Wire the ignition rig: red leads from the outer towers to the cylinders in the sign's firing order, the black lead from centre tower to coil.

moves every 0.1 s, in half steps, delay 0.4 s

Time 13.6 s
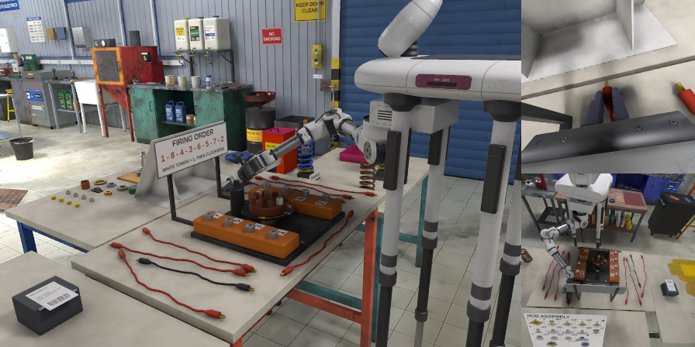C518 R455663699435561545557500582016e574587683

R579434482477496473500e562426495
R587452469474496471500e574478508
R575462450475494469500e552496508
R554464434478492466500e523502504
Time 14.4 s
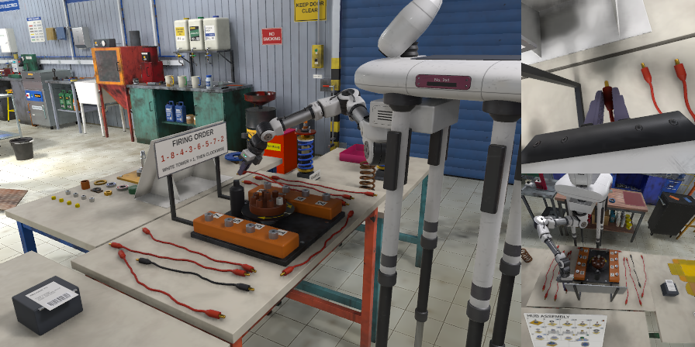C518 R476641689458587524554503584016e588567682

R509474407487492462500e430494480
R515478406486492463500e435488476
R524482407484492463500e442492477
R528484410482494464500e446496478
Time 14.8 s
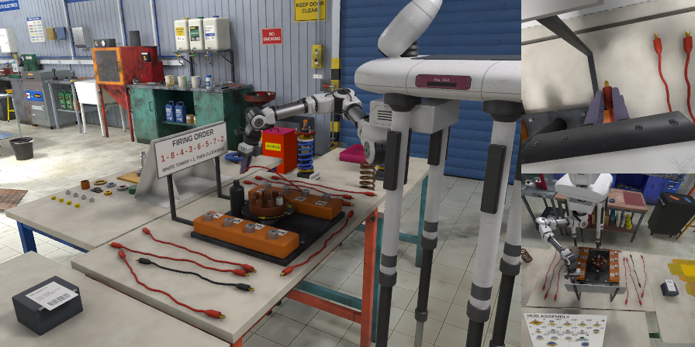C518 R478634672478597514550499587016e581566681

R527484408482494464500e446500476
R523482405482494464500e440504472
R514474402484494465500e433506466
R506468399484494465500e426506458
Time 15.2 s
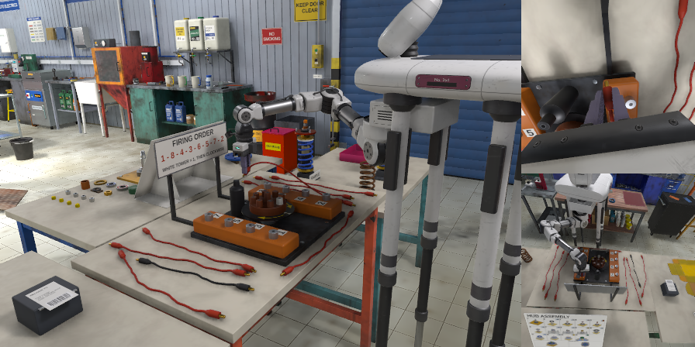C518 R483629650507600501543496590016e565564675

R502468399484494463500e424500448
R502472405483494466500e428502446
R507484422484494470500e446512459
R514500443486496475500
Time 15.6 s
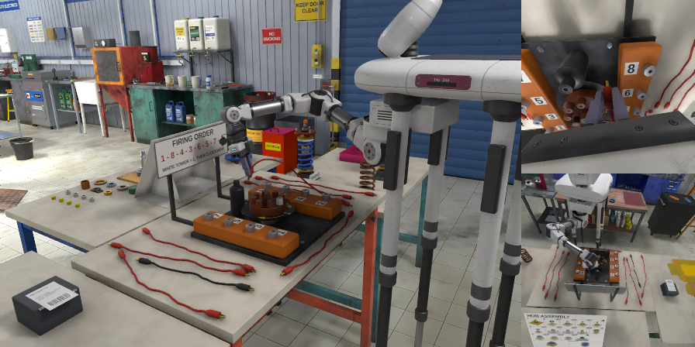C518 R486624630532594490538496592016e551565668

R519510465491498482500
R518514480494498490500
R512512491495500493500
R507508495
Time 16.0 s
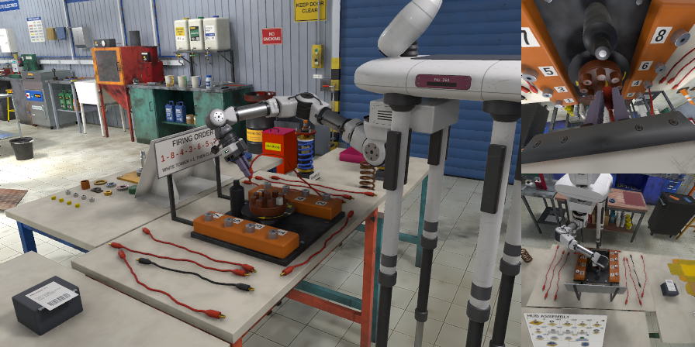C518 R488620613553583482534499594016e539567660

hold
hold
R501500502
hold
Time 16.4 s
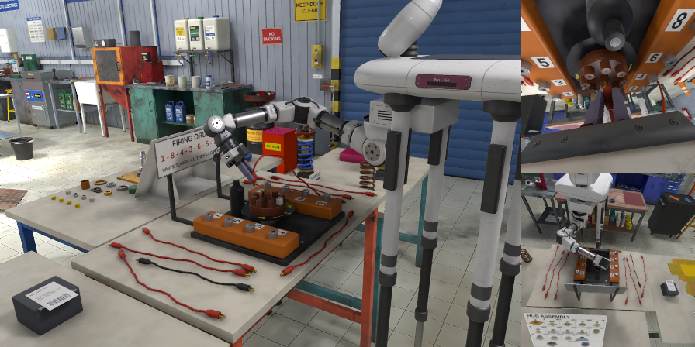C518 R490623610558579479534500594016e538570660

R500500500
hold
hold
hold
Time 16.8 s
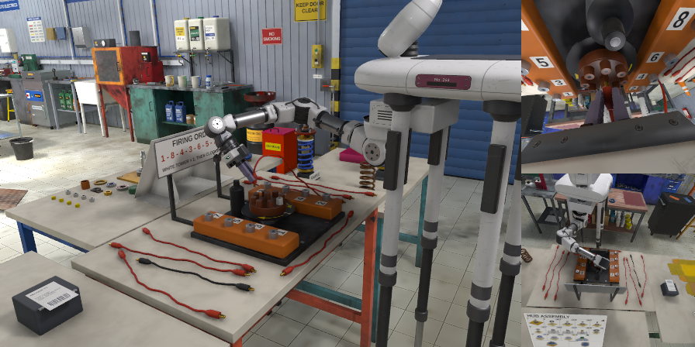C518 R491623610558579479534500594016e539571660

R503510501
R505520502499500498500e501508504
R505524502e501506502
R503524501
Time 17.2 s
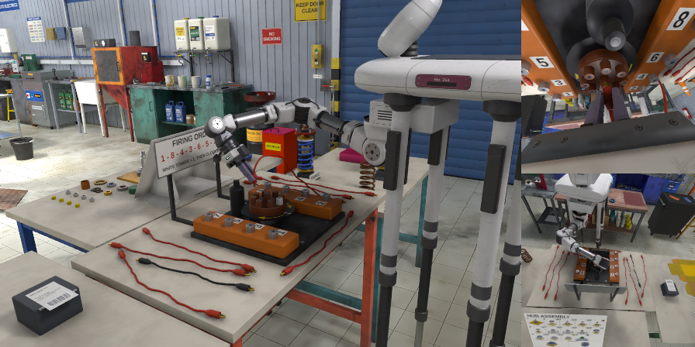C518 R491623610558579479534500594016e539571660

R500518500
R500514500
R500512500
R500512500
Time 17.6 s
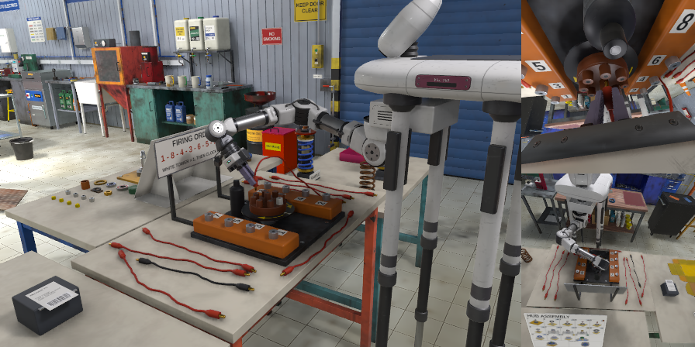C518 R491627610559578479534500594016e539572661

R500508500
hold
hold
hold
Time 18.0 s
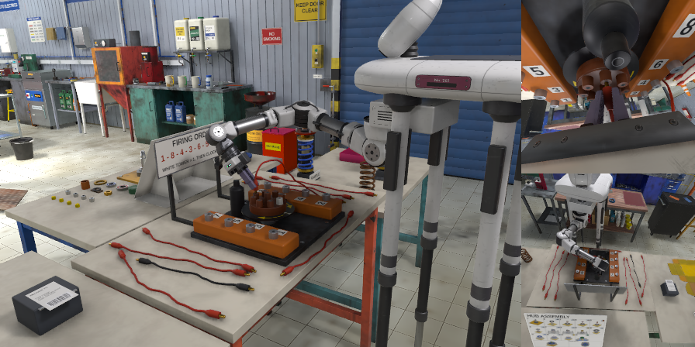C518 R491630610559578479534500594016e538574661

R500510500
R500518500
R500518500
R500514500501500502500
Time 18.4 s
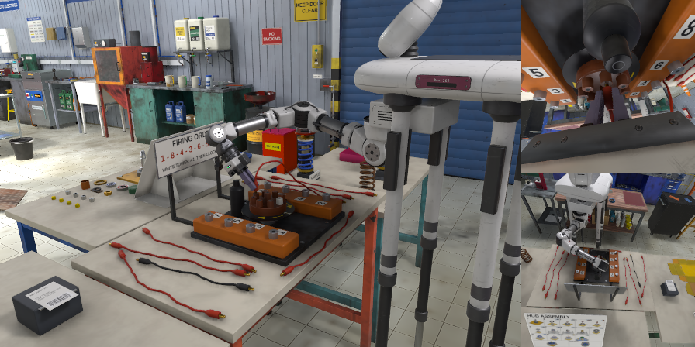C518 R491631610559578479534500594016e538574661

R500510500
hold
hold
R500510500501500504500
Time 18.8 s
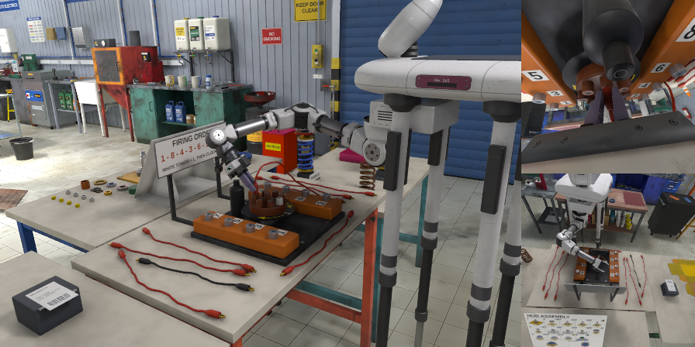C518 R491633610558578479533500594016e538576661

Re505492502
R500512500
R500514500500500500500
hold
hold
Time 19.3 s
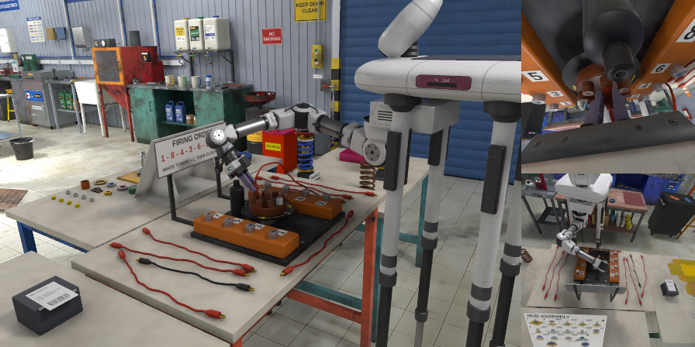C518 R491633610558579480533500594016e538575661

R500506500500500500500
R500498500
R500496500
hold
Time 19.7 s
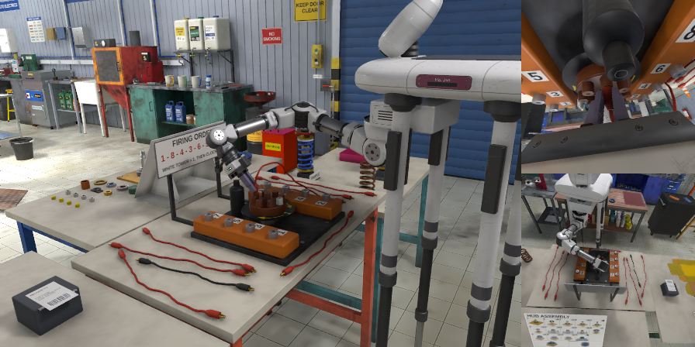C518 R491633610558579480533500594016e538575661

hold
R500498500499500498500
R500500500499500498512
hold
hold
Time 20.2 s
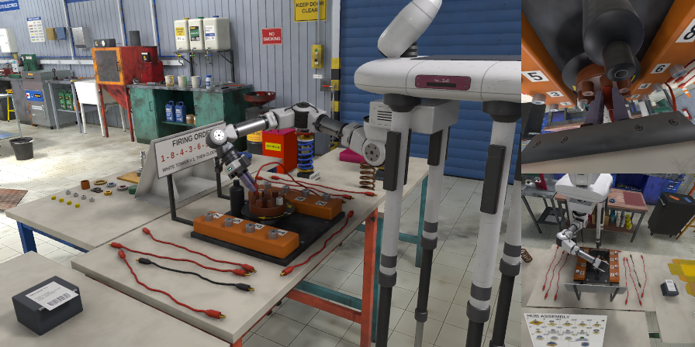C518 R491633610558579480533500594016e538575661

hold
hold
hold
hold
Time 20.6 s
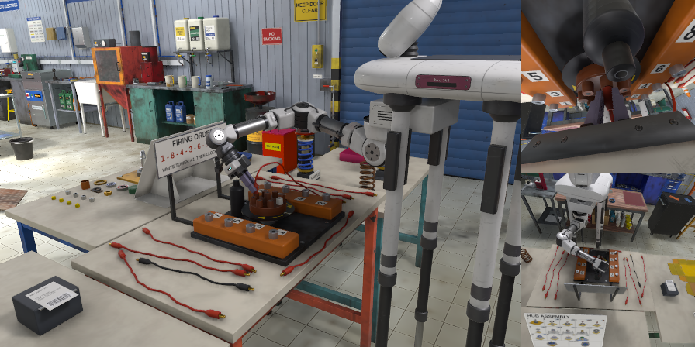C518 R491633610558579480533500594022e538575661

hold
R483486506
R466472513500502500500
R466466517509514501500e489478483
R476466522519526499500e500466489
R496472527521532498500e516462502
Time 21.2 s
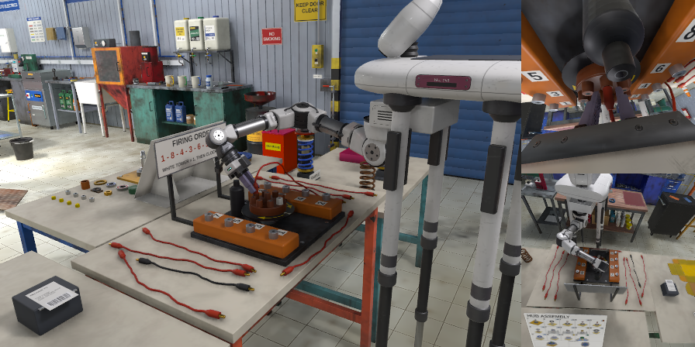C518 R490632611559578480533500594028e538575661

R512480532521534498500
R526486535519534499500
R537486535518534497500
R545488532518536497500
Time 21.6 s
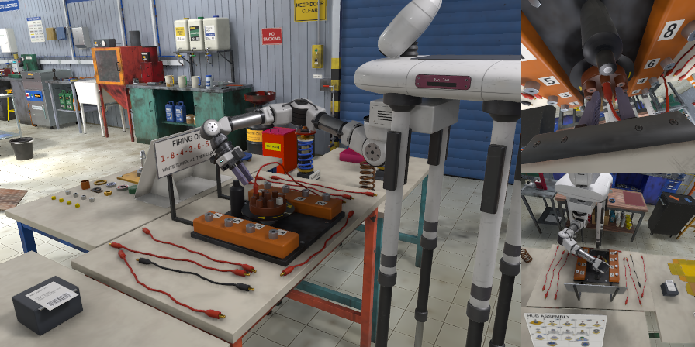C518 R485625615556580479548490587028e538569659

R547488533518536497500e559484537
R547486533516534498500e562492538
R546488531516534496500e561500536
R548486529518536495500e560490528
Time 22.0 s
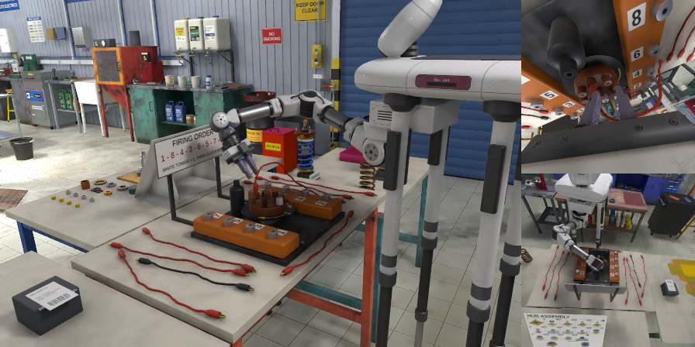C518 R493622622551583477568478570028e548563665

R547486527518536497500e561490526
R548488524518534497500e561494524
R548490524518534497500e559504525
R547494523518534497500e560504522
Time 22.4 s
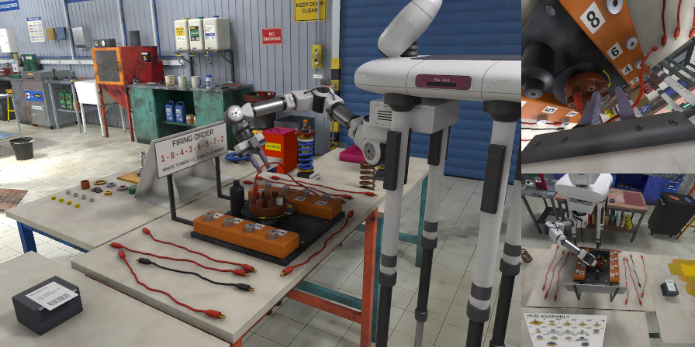C518 R503619629546585475583469547028e561561672

R548498518516536498500e560496516
R549504515516536496500e560504517
R549508515516536498500e559504514
R551512515516534498500
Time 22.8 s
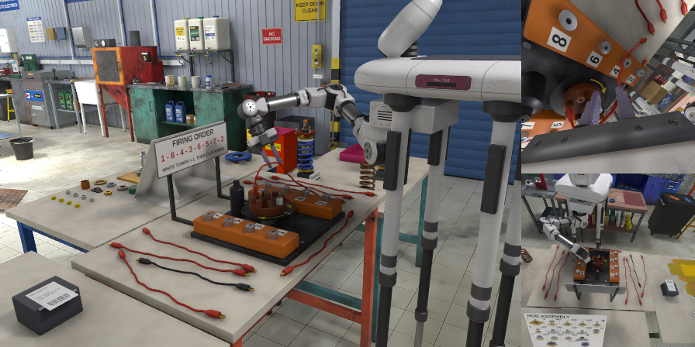C518 R513617634541588476591463519028e575561677

R552514512518534497500e560498507
R552516512518536497500e561510509
R552518512516536498500e564506505
R554516511516534498500e564514505
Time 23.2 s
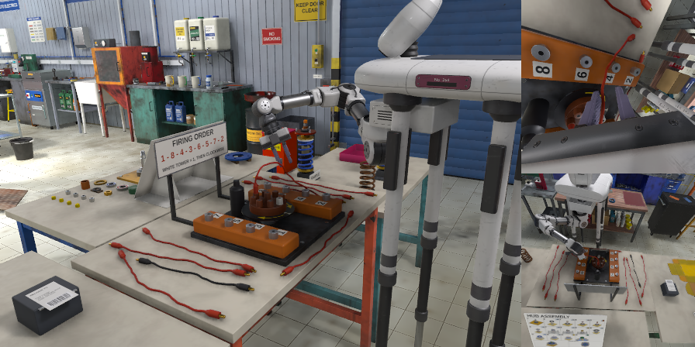C518 R523619637535590476592461490028e588560680

R554512513516534498500e563512502
R555510515516536498500
R553508516516536498500
R553510514518534497500e563504491
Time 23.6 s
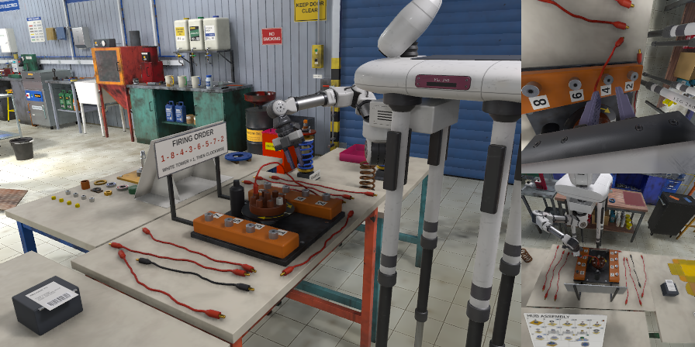C518 R535622640531593480585463462028e602562681

R551514515518534497500e562514493
R546520514516536498500
R544526513515536501500
R533534509513530499500
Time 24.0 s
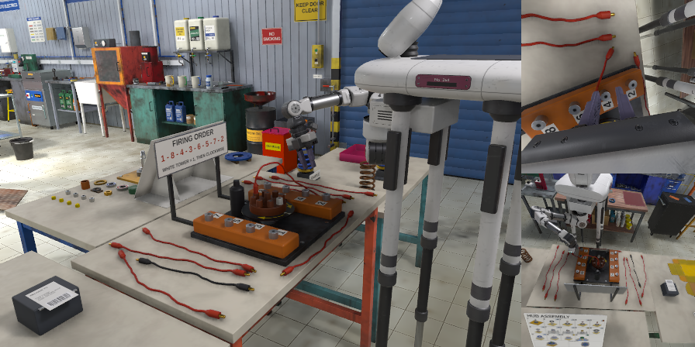C518 R546624643527595484571469437028e616562680

R524536506509526501500e528518496
R512534504506520500500e517532506
R507526502504512500500e509532507
R502516499503506501500e504518505
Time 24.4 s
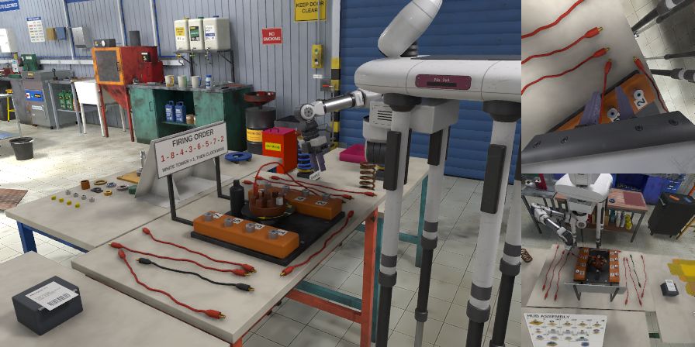C518 R555630645524596489553477418028e628562676

R502510499e501508502
R500506500500502500500
hold
hold
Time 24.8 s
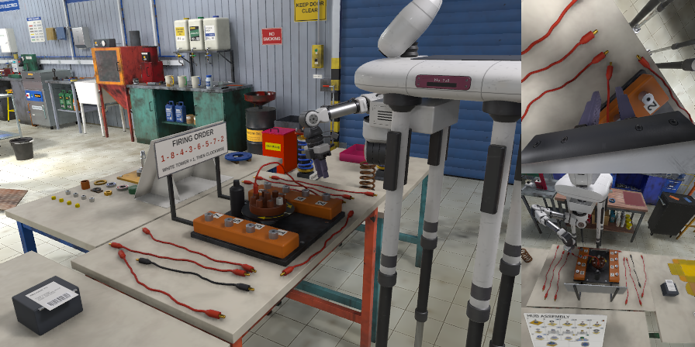C518 R557635646522597490544480412028e630568677

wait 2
R506512498500506496500
R511526496501512491500
R517540494502518484500
R523552493503522480500
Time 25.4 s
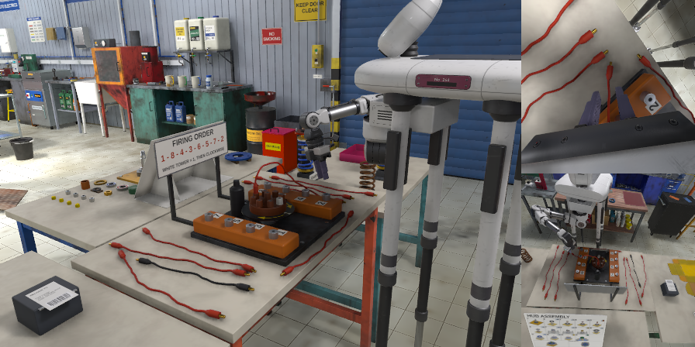C518 R557636646522597489543480412028e630568678

R525560493502524478500
R525562493502524478500
R519552495504518481500e470512512
R515540494504512488500e479508508
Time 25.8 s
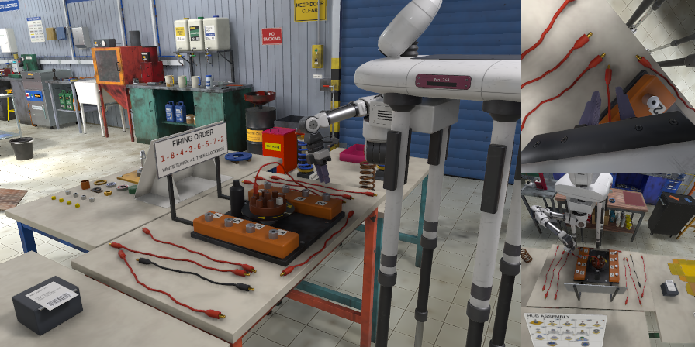C518 R560642645529595488532478408028e627569679

R511534496502508493500e487512505
R507532497500506496500
R506528498
R504522499
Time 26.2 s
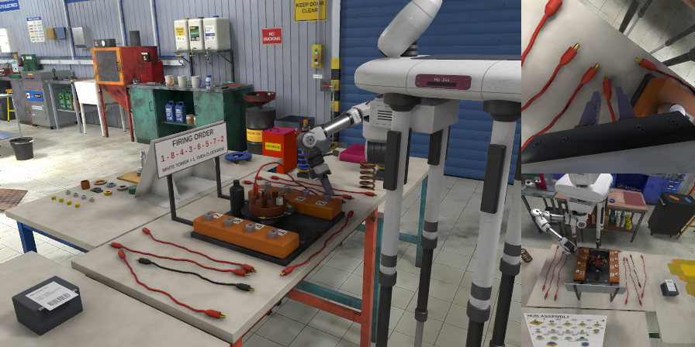C518 R565654643541590484515477404028e621573682

R504514499
R503508501
hold
hold
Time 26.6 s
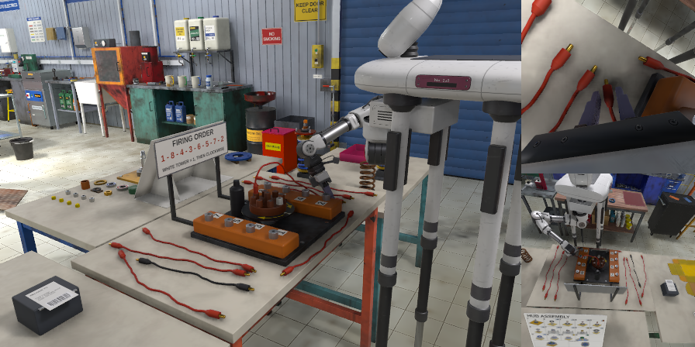C518 R566661642543589483510477403028e620576683

R500500500500500500472
hold
hold
hold
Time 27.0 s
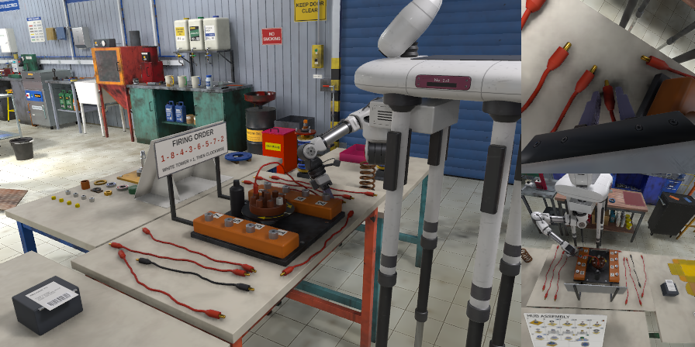C518 R567662642543589484511477403028e620576683

hold
hold
hold
hold
R500478500499498503500
